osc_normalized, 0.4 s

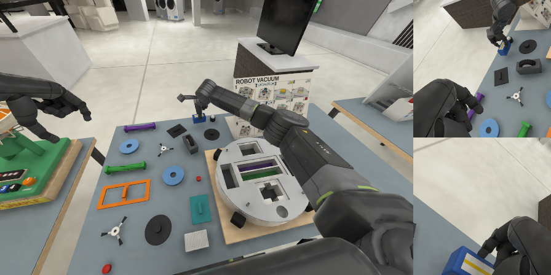R 675 -95 900, -1 0 -100, 100 4 -1, 18, tips 15 24 124, 16 70 125, 6 44 68, -10 40 61, -21 39 55. L 379 243 1156, 0 0 -100, -82 57 0, 40, tips 15 -9 125, 15 -84 125, 6 -44 74, -10 -40 66, -21 -39 60. Base. Head -11 46. Camera 94 -14 1377, 65 -14 -75, -20 -98 1

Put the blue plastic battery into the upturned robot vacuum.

[-0.493, 0.135, 0.322, 0.017, 0.018, 0.196, 0.94, 0.000, 0.000, 0.000, 0.000, 0.000, 0.000, 0.000, 0.000, -0.018, 0.001, 0.005, -0.017, -0.005, 0.007, -0.013, -0.002, -0.001, 0.001, 0.000, 0.000, 0.000, 0.16, 0.000, 0.000, 0.000, 0.000, 0.000, 0.000, 0.000, 0.000, 0.000, 0.000, 0.000, 0.000, 0.000, 0.000, 0.000, 0.000, 0.000, 0.000, 0.000, 0.000]
